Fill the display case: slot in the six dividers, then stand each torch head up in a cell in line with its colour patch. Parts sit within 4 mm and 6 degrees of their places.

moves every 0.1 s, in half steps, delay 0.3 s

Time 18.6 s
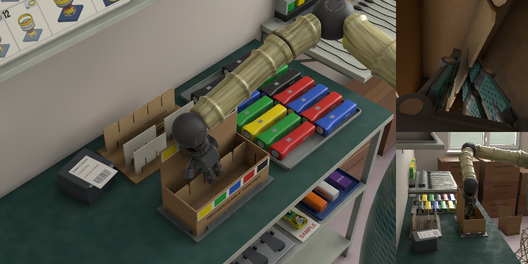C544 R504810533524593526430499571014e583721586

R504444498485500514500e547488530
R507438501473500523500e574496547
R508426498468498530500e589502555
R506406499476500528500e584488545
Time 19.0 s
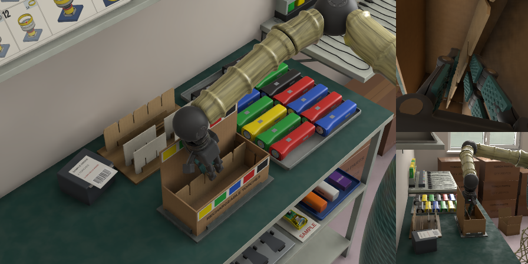C544 R503803533522595524429498571022e585718587

R504388500488500524500e565466525
R501378502498500519500e544446507
R495380507510500515500e529432494
R479404529519500519500e519438488
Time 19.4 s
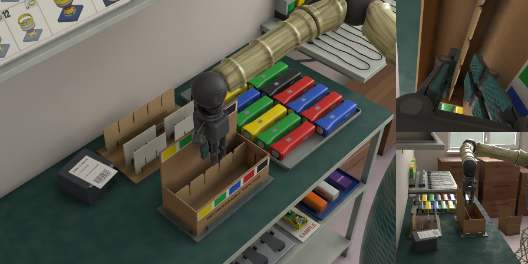C544 R505787533503600506429498571022e602716597

R462438549526500525500e515452490
R444480574529500526500e509478495
R429510588524500521500e497502499
R421534592510500511500e480528501
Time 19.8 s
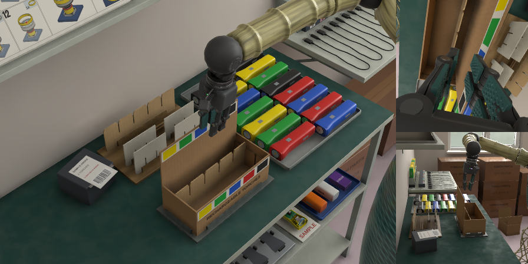C544 R503763535488599511430484570022e609703597

R421548590497500499500e467546501
R421554590490500489500e455552496
R422558589486500485500e444554488
R421558588486500485500e436558481
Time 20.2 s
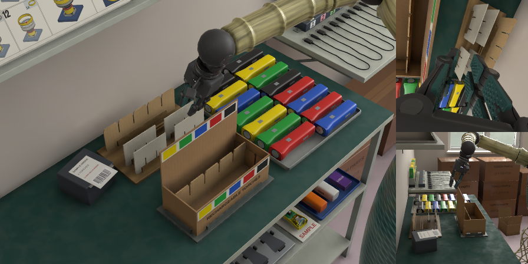C544 R489762553475593526434464566022e609702596

R423558587486500485500e431562475
R425556586484502486500e419560465
R427558585484502486500e415556454
R433558575486500487500e413556444
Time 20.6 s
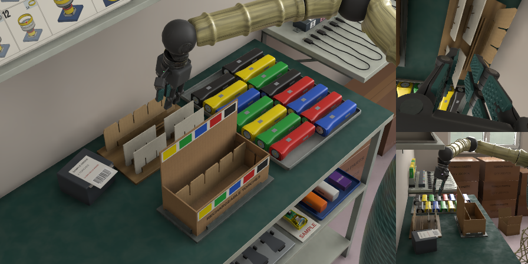C544 R472773572485598516431478569022e597714594

R439558565490500489500e411556436
R457554547494500492500
R479550524
R493534508
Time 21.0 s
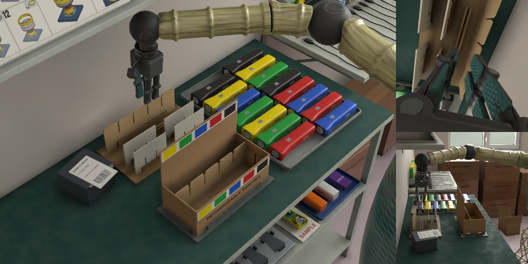C544 R457785589496600504430495571022e579726584

R499516503
hold
hold
R500502500
